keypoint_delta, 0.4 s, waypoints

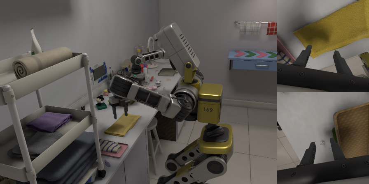R -47 607 1562, -5 100 2, -91 -5 41, 38. L -138 638 1238, -2 100 0, 88 1 48, 58. Base. Camera 1492, -2 37 93, 100 6 0

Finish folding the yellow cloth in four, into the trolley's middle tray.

R492509582500499502512502494 L504519530490499523519500473 B500500500
